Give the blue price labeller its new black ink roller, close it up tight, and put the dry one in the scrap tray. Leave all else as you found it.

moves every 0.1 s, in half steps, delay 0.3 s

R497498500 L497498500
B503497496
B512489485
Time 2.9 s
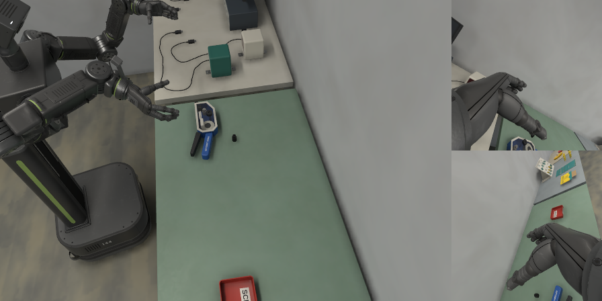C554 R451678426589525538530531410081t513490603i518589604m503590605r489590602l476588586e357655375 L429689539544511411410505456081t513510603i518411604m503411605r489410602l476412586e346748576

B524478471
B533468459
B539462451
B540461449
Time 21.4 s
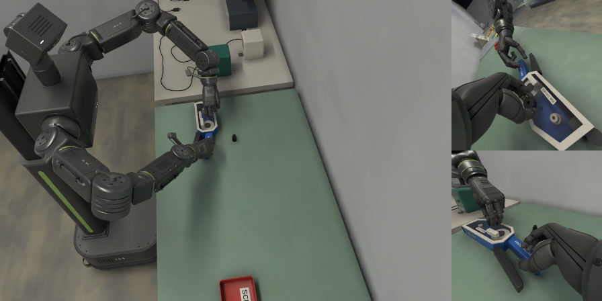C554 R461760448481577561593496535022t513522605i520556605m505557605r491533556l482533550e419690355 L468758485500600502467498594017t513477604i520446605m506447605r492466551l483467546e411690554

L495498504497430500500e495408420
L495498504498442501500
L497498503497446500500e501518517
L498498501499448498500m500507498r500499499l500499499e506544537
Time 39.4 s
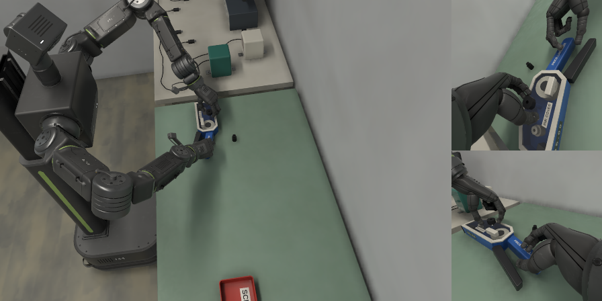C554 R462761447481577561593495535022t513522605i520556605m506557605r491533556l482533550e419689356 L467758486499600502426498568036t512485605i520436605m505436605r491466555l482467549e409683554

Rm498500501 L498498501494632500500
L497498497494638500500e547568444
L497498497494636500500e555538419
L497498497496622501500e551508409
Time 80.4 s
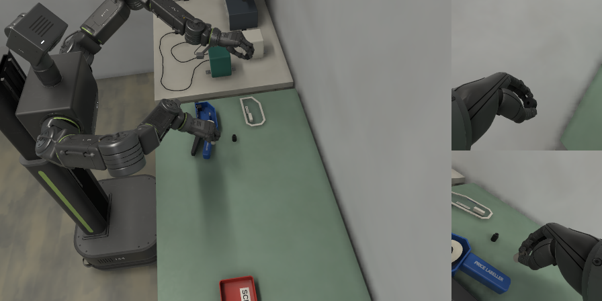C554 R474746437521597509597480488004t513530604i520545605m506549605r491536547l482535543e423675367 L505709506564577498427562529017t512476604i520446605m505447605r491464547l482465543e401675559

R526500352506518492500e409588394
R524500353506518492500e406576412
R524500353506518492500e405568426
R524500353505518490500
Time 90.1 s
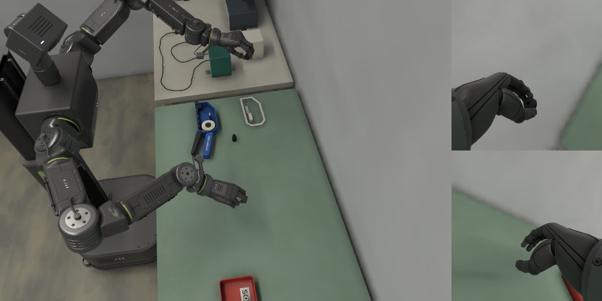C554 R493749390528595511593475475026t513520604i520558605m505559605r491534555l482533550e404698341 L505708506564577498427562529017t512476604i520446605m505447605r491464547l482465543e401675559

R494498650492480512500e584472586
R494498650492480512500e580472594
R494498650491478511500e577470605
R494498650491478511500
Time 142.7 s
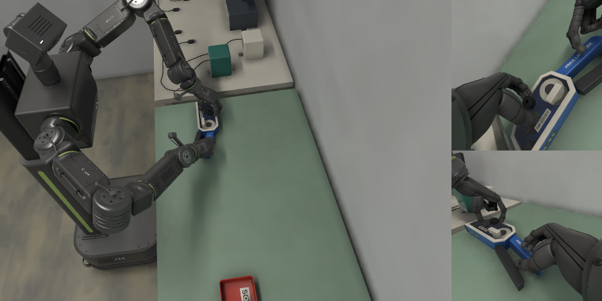C554 R462760448481576562593495535023t513522605i520557605m505557605r492533556l482533550e417700351 L468759486499600501400499503036t513486605i520437605m505436605r492466556l482467549e413677544

L497500500503358500500e528480363
Rm498501502 L497498500503358500500e520482360
L497498497503374500500e510484370
L497496497502394499500e503488387
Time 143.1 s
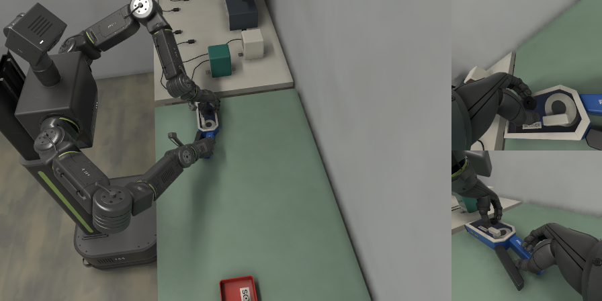C554 R462760448481576562593495535023t513522605i520557605m505557605r492533556l482533550e417700351 L468759486499600499427499432036t513486605i520437605m505436605r492466556l482467550e419676528

L499496496502428499500e498492418
Rm499501502
L500498500500484500500
hold
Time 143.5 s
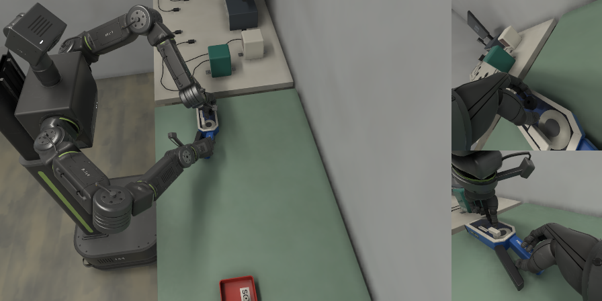C554 R462760447481576562593494535023t513522605i520557605m505557605r492533556l482533550e417700351 L468758486499600500480500402036t513486605i520437605m505436605r492466556l482467550e420674509

hold
hold
L501500502t500497500i500501500m501502500
L503500503500502500500t500494500i500505500m501505500
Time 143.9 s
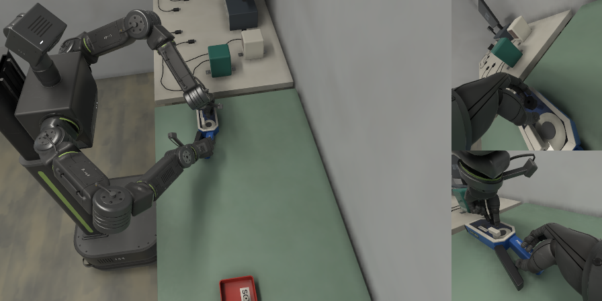C554 R462760447481576562593494535023t513522605i520557605m506557605r492533556l482533550e417700351 L468758486499600500487500401036t513486605i520437605m505436605r492466556l482467550e420674507

L503500503500504500500m500505500
L500500503500506500500t500494500i500505500m500505500
Lt500495500i500505500m500505500
L498500501500506500500t499495500i500505500m500505500
Lt499500500i500505500m500506500e502504509
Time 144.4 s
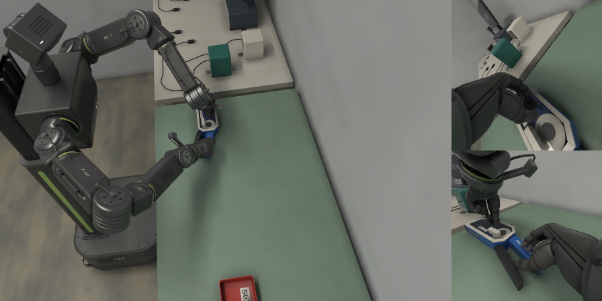C554 R462760447481576562593494535023t513522605i520557605m506557605r492533556l482533550e417700351 L468758486499600500485500401024t513479605i520442605m505442605r492466556l482467550e420674507

Rm498501501 L500500503500508500500t500498500i499501500m500501500
L498500501500526500500t500492498i499502499m500503498r500500499e502504530
L500500500500552500500t501485496i499505498m500505497r500500497l500500498
L500500500499586498500t501482494i499507498m500507497
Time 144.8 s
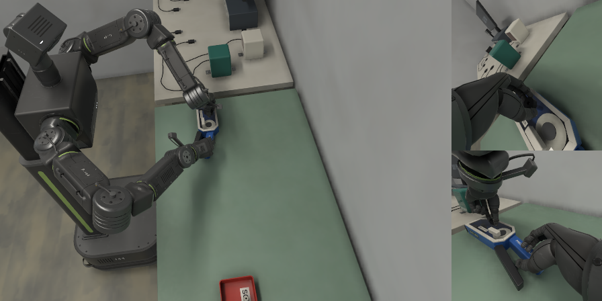C554 R462760447481576562593494535023t513522605i520557605m505557605r492533556l482533550e417700351 L468758486499600500482500402020t513478605i520445606m505446606r492466556l482467550e420674508

L500500503498612501500t501484495l500500498e485482584
L498500501498630501500r500500498l500500498e485504621
L498500501498636501500r500500498e481528645
Rm498500501 L498500501499640498500i499507498r500500498l501500498e476548654
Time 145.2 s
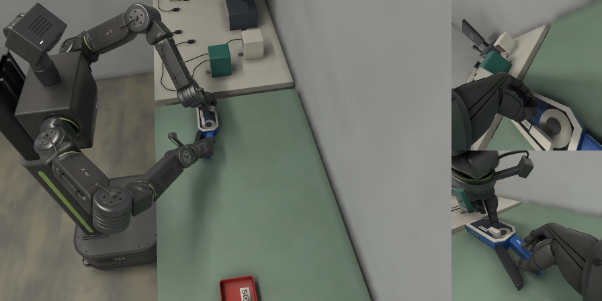C554 R462760447481576562593494535023t513522605i520557605m505558605r492533556l482533550e417700351 L469758486499600500439500421017t513476605i520446605m506446605r492466553l482467548e419672516

L498500501499640498500
L497500500499642498500r500500498l500499498e460546629
L498500501499640498500e459544609
L498500501499634498500e465546588
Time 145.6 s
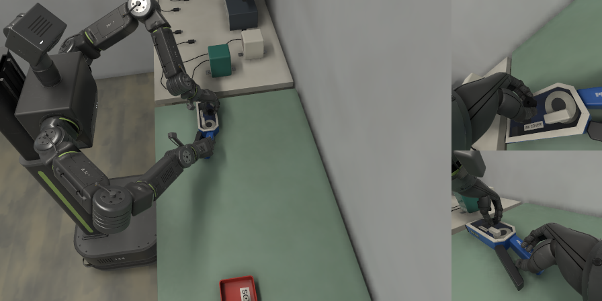C554 R462760448481576562593494535023t513522605i520557605m505557605r492533556l482533550e417700351 L468758486499600500403499475017t513476605i520446605m506446605r492466551l483467546e415676538

Rm499500502 L497502503497624500500r500499498l500499498
L500500500496616498500e484548546
L503500500496612498500e493580541
L503500500496610498500
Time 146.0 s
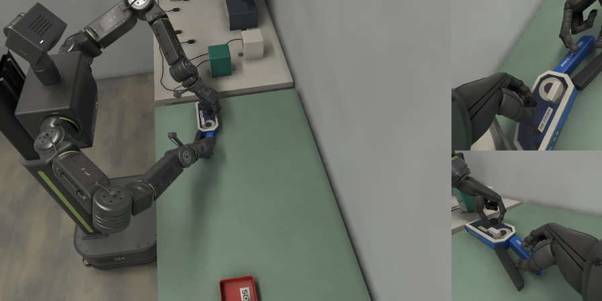C554 R462760448481576562593495535022t513522605i520557605m505557605r492533556l482533550e417700351 L468759486498600502412498547017t513475604i520445605m506446605r492466549l482465544e410682553

L501500502496618498500r500499499
L501500502496628501500
L500500500496636501500e544578450
L500500500494640502500e553550421
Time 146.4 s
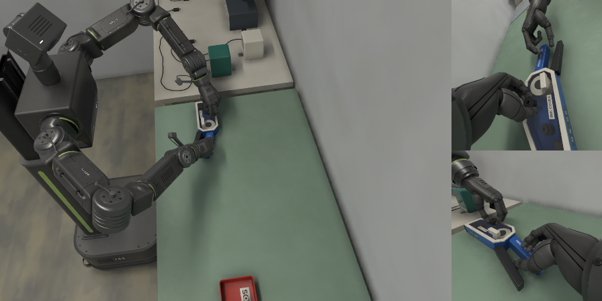C554 R462760448481576562593494535022t513522605i520557605m505556605r492533556l482533550e417700351 L468758486500600503454498589017t514476605i520445605m506446605r492465547l482465543e410695557

Rm499501501 L497500500494626502500t498486496i498509498r499499500e554524412
L499500498494604502500e548502414
L499500498497570503500
L499500498498538501500
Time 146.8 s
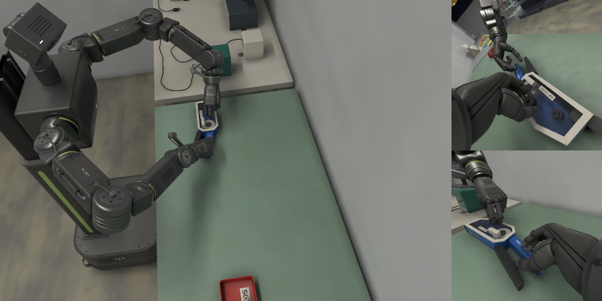C554 R462760447481576562593494535022t513522605i520557605m505557605r492533556l482533550e417700351 L469759486501600502525498597017t514475604i521445605m506446605r492465547l482465543e416705548

hold
L498500501
Rm498501502
hold
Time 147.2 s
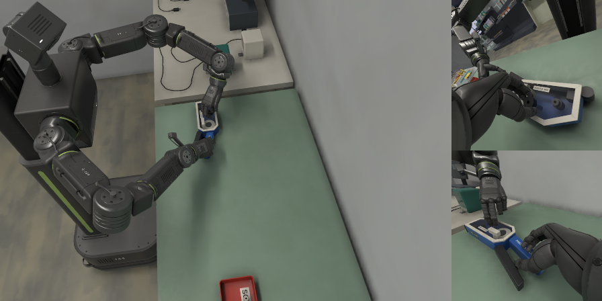C554 R462760447481576562593495535022t513522605i520557605m505557605r492533556l482533550e417700351 L468759486500600500553500585017t513475605i520445606m506446605r491464547l482465543e420704541

Lt500488496i499506498m499505498
L500500500500498500500t500496499i500502499m500502499
Lt500501500i500499500m500499500
L500500500500496500500t500501500i500499500
L498500501500492500500t500502500i500498500m500498500
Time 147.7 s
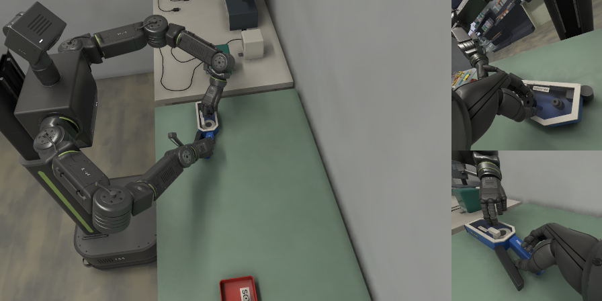C554 R462760448481576562593494535022t513522605i520557605m505557605r492533556l482533550e417700351 L468759486500600500553500585018t513476605i520445605m505445605r491464547l482465543e420704541

L498500501500474500500t500502500i500498500m500498500
Re505502506 L498500501500452500500t500505500i500495500m500495500r500500501l500500501e480486541
L500500500502418499500t500507500i499494500m500493500r500501504l500501503
L498500501502390499500r500501503l500501502
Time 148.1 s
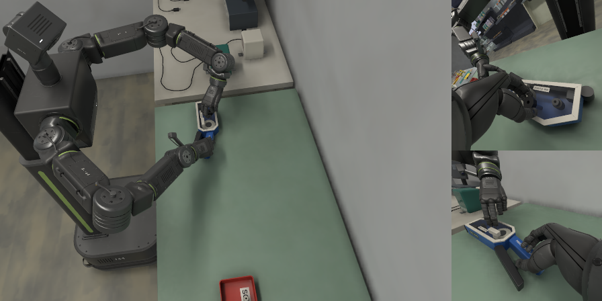C554 R462760448481576562593494535022t513522605i520557605m505557605r492533556l482533550e417700351 L468759486500600500549500587023t513478605i521442605m505443605r491464547l482465543e420704542

L497498500500372500500r500501505l501502504e450442571
L497498500497364500500i500499500l500500503
L497498497496374498500r500501504
L497498497496388498500l500500501e481370472
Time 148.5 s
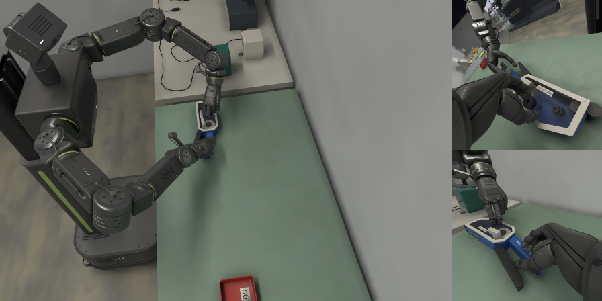C554 R462760448481576562593494535022t513522605i520557605m505556605r492533556l482533550e417700351 L469759486501600502508498600035t513484605i520437605m505437605r491465550l481466545e414699552

L499498496496400498500l500500501
Rm499502501 L497498500496414498500e497350389
L497498503497424500500r500500501l501500501e497400416
L495498504498432501500e499470472
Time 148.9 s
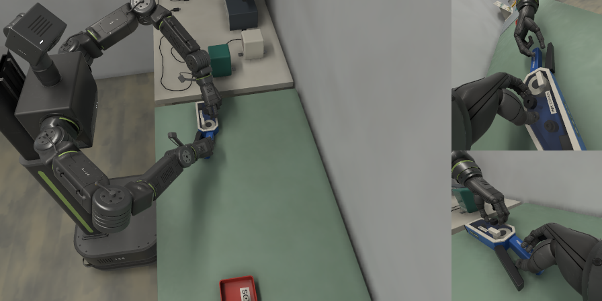C554 R462760448481576562593494535022t513522605i520557605m505557605r492533556l482533550e417700351 L469759486500600502444498583036t513485605i520437605m505436605r491466555l481466548e410680551

L498498501498436501500e504522517
L501498502499430498500l500501501e510554536
L504498502500408497500e520574533
Rm498501502 L504498502500384497500
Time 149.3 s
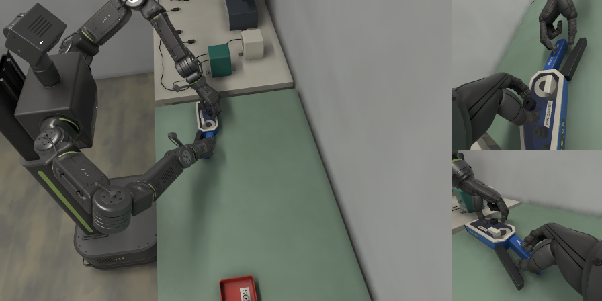C554 R462760447481576562593495535023t513522605i520557605m506557605r492533556l482533550e417700351 L468759486499600501415498553036t513485605i520436605m505436605r491466556l482466549e410669542

L503496503500368497500
L500498500500360497500e544510413
L499498498502358499500e540488384
L496500498502358499500e533476364
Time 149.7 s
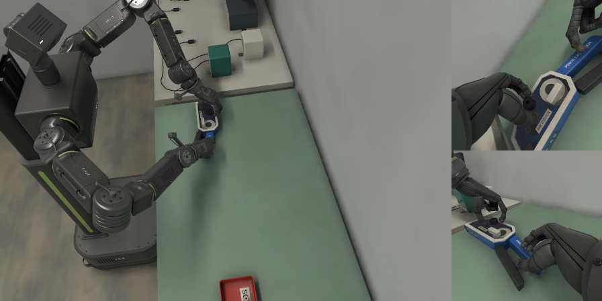C554 R462760448481576562593495535022t513522605i520557605m505557605r492533556l482533550e417700351 L468759486499600501400499504036t513485605i520436605m505436605r491466556l482467550e414678544

L497498500503358500500e523472354
L497498500503364500500e514480359
Rm499501503 L499496498502380499500e507488376
L499496496502406499500e502494401
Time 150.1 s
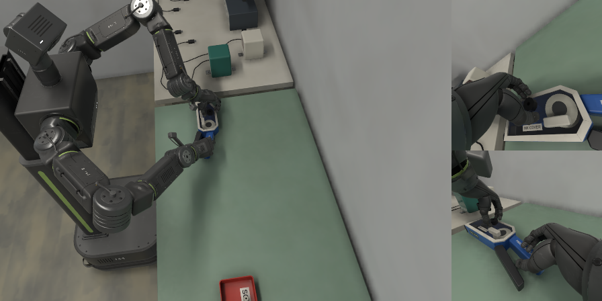C554 R462760448481576562593495535022t513522605i520557605m505557605r492533556l482533550e417700351 L468759486499600499425499433036t513485605i520436605m505436605r491466556l482467550e419676525

L499496496502442499500
Rm499502502
hold
Rm498502501 L498500501500496500500
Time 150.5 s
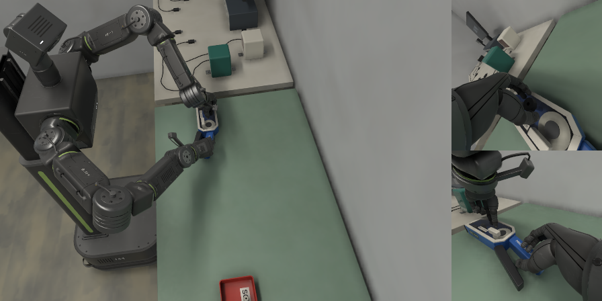C554 R462760447481576562593494535022t513522605i520557605m506556606r492533556l482533550e417699351 L468759486500600500479500402036t513485605i520436605m505436605r491466556l482467550e420674508

hold
hold
L500500503500502500500t500496500i500504500m500504500
L500500503500504500500t500494500i500505500m500505500
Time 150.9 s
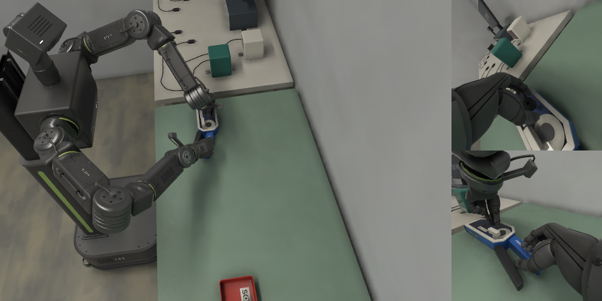C554 R462760447481576562593495535022t513522605i520557605m506557606r492533556l482533550e417700351 L468758486500600500487500401036t513485605i520436605m505436605r491466556l482467550e420674507

Li500505500m500505500
L498500501500504500500t500495500i500506500m500505500
Rm498502501 L500500500500506500500t500495500i500506500m500505500
Lt499500500i500506500m500505500
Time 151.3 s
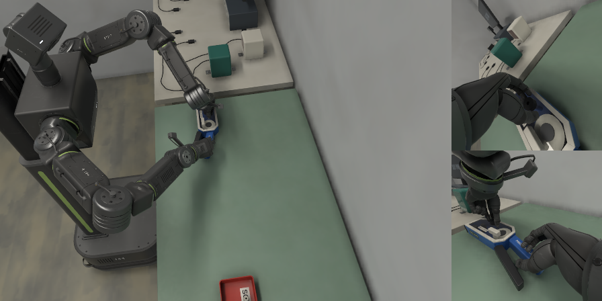C554 R462760447481576562593495535022t513522605i520557605m505557605r492533556l482533550e417700351 L468758486500600500486500401028t513481605i520440605m505440605r491466556l482467550e420674507

L498500501498506501500i500506500m500505500
L498500501498508501500t500497499i500502499m500501499e502504514
L498500501500528500500t501490498i499503499m500502499r500500499l501500499e502504530
L500500500500552500500t501485496i499505498m500504498r500500497l501500498
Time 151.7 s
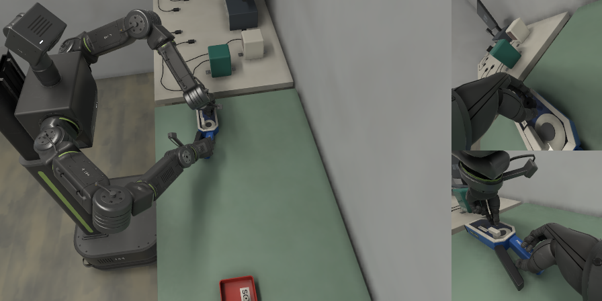C554 R462760447481576562593495535023t513522605i520557605m505557605r492533556l482533550e417700351 L468758486500600500483500401020t513479605i520446606m505445606r491466556l482467550e420674507

L501500502499584498500t501483495i499507497m500506497
L500500503500610500500i499508497l501500498e485482581
Rm499501502 L498500501498630501500i499507498m500506498r500500498l501500498e483502619
L498500501498638501500r500500498e481528645
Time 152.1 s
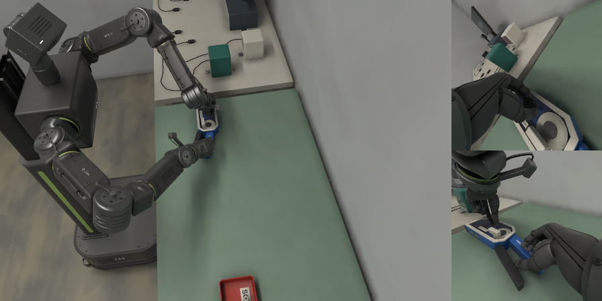C554 R462760448481576562593495535023t513522605i520557605m505557605r492533556l482533550e417700351 L468759486499600500467500406018t514477604i520447605m505446605r491466554l482467549e420673513

L498500501497640500500r500500498l500500498e475548655
Rm498500502 L498500501499640498500
L497500503499642498500t500484496m499506498r500500498l500500498e460550632
L497500503499640498500
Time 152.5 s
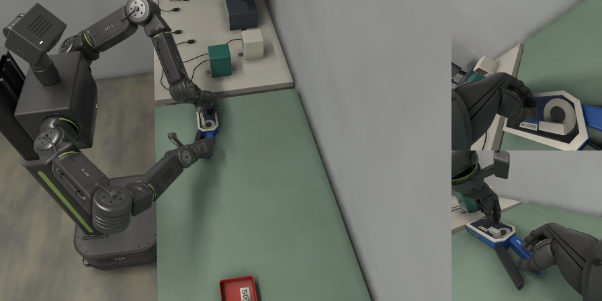C554 R462760447481576562593495535023t513522605i520557605m506557605r492533556l482533550e417700351 L468759486498600500414499448017t514477604i520448605m506447605r492467552l483467546e417675532

L498500504499634498500r500499498l500499498e465544588
L498502504497624497500
L503500503497618497500e483558551
L504500502496614498500t499486495i498509497m500508497r500499499l500499499e491596547
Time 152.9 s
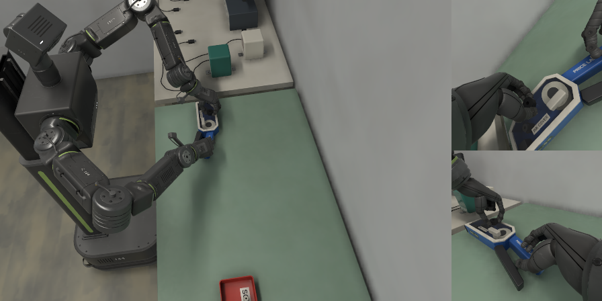C554 R462760447481576562593494535022t513522605i520557605m505556605r492533556l482533550e417700351 L468759486498600501403498522017t514476605i520447605m505446605r492467550l482467544e411681550

L503500503496614498500
L503500503494622500500
L501500504496632501500
Rm499501501 L500500503496638501500r500499499e544570444
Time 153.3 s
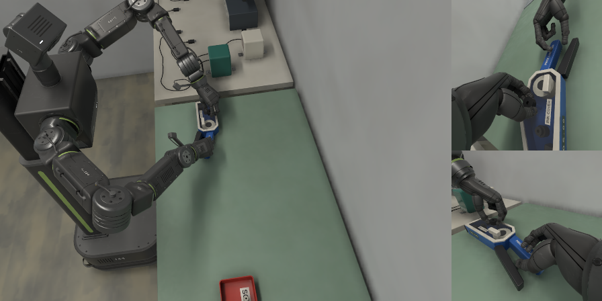C554 R462760447481576562593494535023t513522605i520557605m505557606r492533556l482533550e417700351 L468759486499600503436497577017t514476605i520447605m505446605r492465548l482466543e409693557

L498500501494638502500e553540421
L499500498494624502500e552512411
Re505502506 L499500498494602502500e547490413
L499498498496566501500
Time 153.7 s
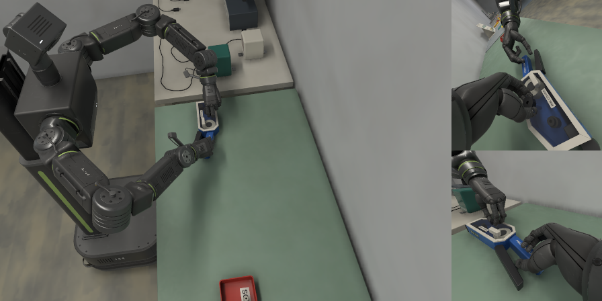C554 R462760447481576562593494535023t513522605i520557605m505557606r492533556l482533550e417700351 L468759486501600503500497600017t514475604i520446605m505446605r492465547l482465543e414705552

hold
Rm498501501 L500498500500514500500
hold
hold
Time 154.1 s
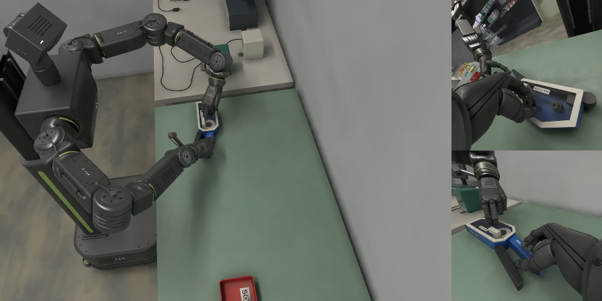C554 R462760448481576562593495535022t513522605i520557605m506557605r492533556l482533550e417700351 L468759486501600500550500587017t513476604i519447605m505446605r492464547l482465543e420704541

hold
hold
hold
Rm498501502 L499500498
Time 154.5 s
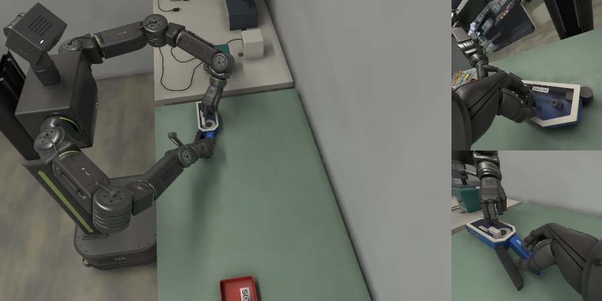C554 R462760448481576562593495535023t513522605i520557605m505557605r492533556l482533550e417700351 L468759486501600500553500585017t513476604i519447605m505446605r492464547l482465543e420703540

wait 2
Lt500493498i500504499m500503499
Rm499500502 L499498498500498500500t500499500i500499500m500499500
L499498498500496500500t500501500
L499500498500490500500t500501500i500498500m500498500
Rm499501502 L500500500500472500500t500501500i500498500m500498500
L500500500500448500500t500502500i500497500m500497500e480486541
L498500501500416500500t500507500i500492500m500493500r500500502l500500502
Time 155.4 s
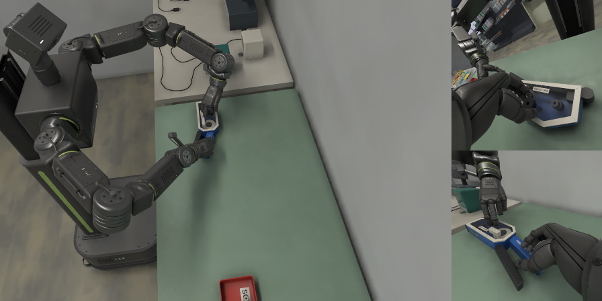C554 R462760448481576562593495535022t513522605i520557605m505557605r492533556l482533550e417700351 L468759486501600500551500586021t513479605i520446605m505445605r492464547l482465543e420703541

L498500501500388500500i500492500r500501503l500501503e454460576
L498498501500370500500t500504500m500495500r500502504l501502505
Rm498501501 L497498500499364498500r500501505l500501503e458408541
L497498497496376498500r500500503l500500503
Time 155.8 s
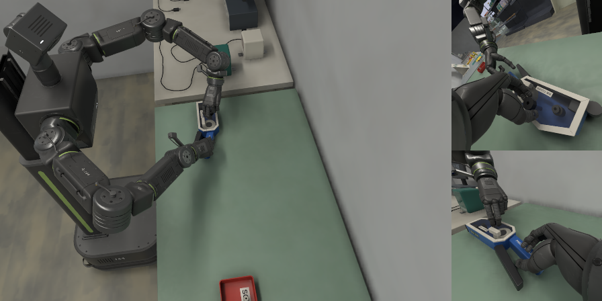C554 R462760447481576562593495535022t513522605i520557605m506557606r492533556l482533550e417700351 L469759486501600502516498599033t513484605i520439605m505438605r492465549l482466544e416700549

L497498497496392498500r500499503l500500502e483366462
L499498496496406498500i500498500r500500502
L498498501497418500500l500500501e495366396
L498498504497430500500e495410420
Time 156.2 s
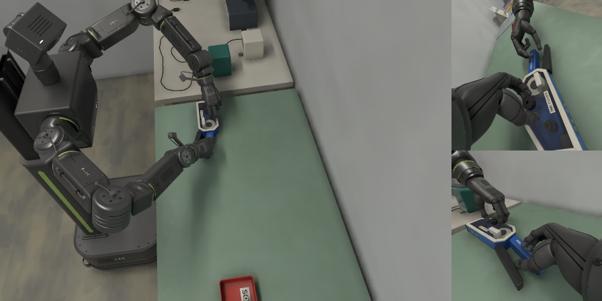C554 R462760448481576562593495535023t513522605i520557605m505557605r492533556l482533550e417700351 L468759486500600502443498582036t513485605i520437605m505436605r492465554l482467549e410684553

L497498505498440501500l501500501
L498498501497444500500i500501500r500500501e501516517
L503498500499446498500e507542536
L503498500500432497500e512560539
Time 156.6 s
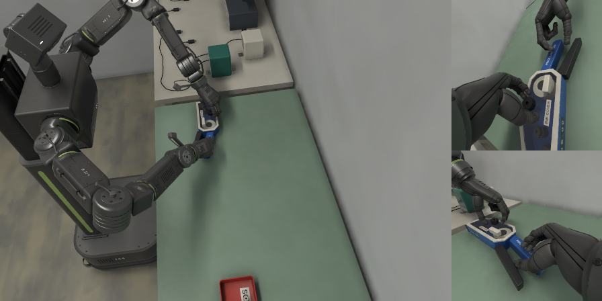C554 R462760448481576562593494535023t513522605i520557605m505557605r492533556l482533550e417700352 L468759486499600501419499558037t513485605i520436605m505436605r492466555l482467549e410667540

L503498500500408497500e524574525
L501498502500382497500
L501498502500368497500e541536447
Rm499500502 L500498500500360497500e543504406
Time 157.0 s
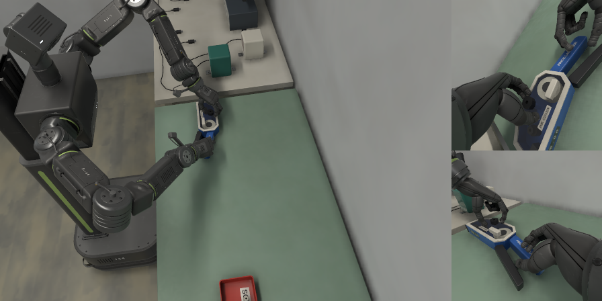C554 R462760448481576562593495535022t513522605i520557605m505557605r492533556l482533550e417700351 L468759486499600501403499526036t513485605i520437605m505436605r492466556l483467550e411675545

L499498498502358499500e539486380
L497498500502358499500e531476363
L497498500503358500500e520472351
Rm499501501 L497498500503368500500e512480363
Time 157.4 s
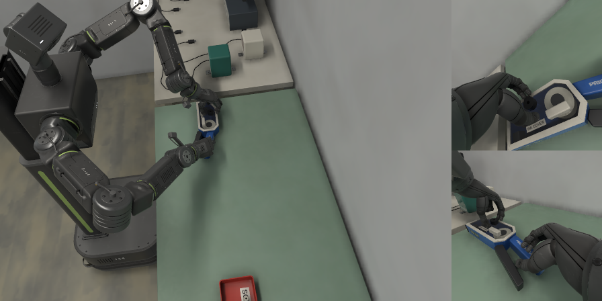C554 R462760448481576562593495535022t513522605i520557605m505557605r492533556l482533550e417700351 L469759486499600499411499454036t513485605i520437605m505436605r492466556l483467550e417678535

L497496497502386499500e505488380
L499496496502414499500e500494408
L500496497500448500500
L500498500500474500500
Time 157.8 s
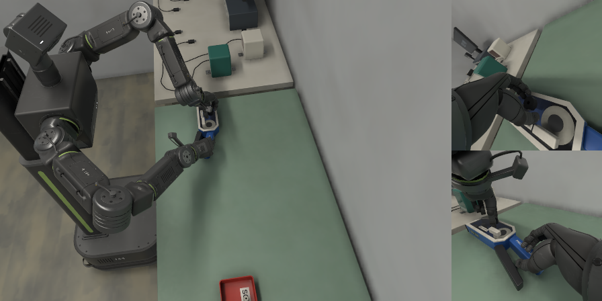C554 R462760447481576562593495535023t513522605i520557605m506557605r492533556l482533550e417700351 L468759486499600500471500404036t513485605i520437605m505436605r492466556l483467550e420675514

Rm498500501
hold
hold
hold
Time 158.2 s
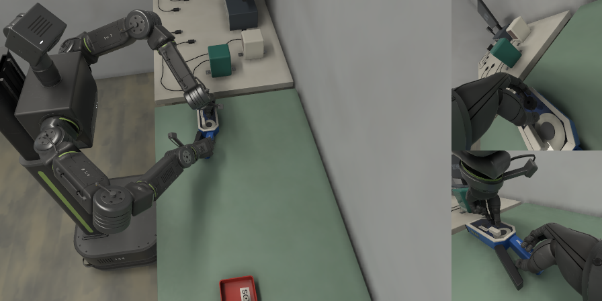C554 R462760447481576562593495535023t513522605i520557605m506557605r492533556l482533550e417700351 L468759486500600500487500401036t513485605i520437605m505436605r492466556l483467550e420674507

hold
hold
L498502501
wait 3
Rm498500502 L500498503500502500500t500498500i500502500m500502500
L501496502500504500500t500495500i500504500m500505500
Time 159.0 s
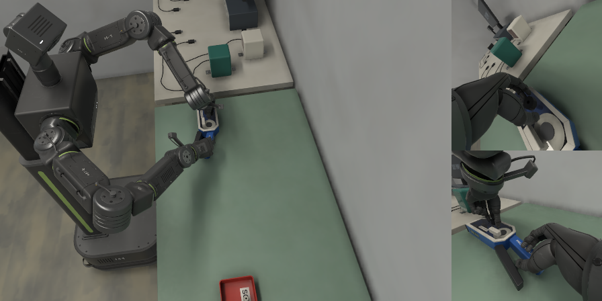C554 R462760447481576562593495535023t513522605i520557605m506557605r492533556l482533550e417700351 L468759486500600500487500401036t513485605i520437605m505436605r492466556l483467550e420674507

Lt500495500i500504500
Rm498500501 L501498502500504500500t500495500i500504500m500505500
L500498503500506500500t500496500i500504500m500505500
Lt499496500i500504500m500504500
L498500501500506500500t499495500i500504500m500505500
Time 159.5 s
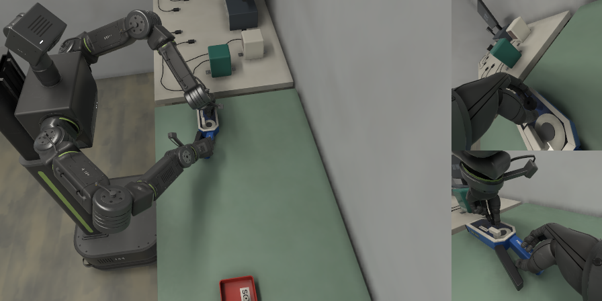C554 R462760447481576562593494535022t513522605i520557605m505557606r492533556l482533550e417700351 L469758486499600500485500401027t513480605i520441605m505441605r492466556l483467550e420674507

L500500500500508500500t499500500i500504500m500505500e500504513
L498500501500528500500i500504500m501500500e502504530
L498500501500552500500t500492498i500502499m500502499r500500499
L500500500500584500500t501484495i499504498m500505497r500500497l500500498
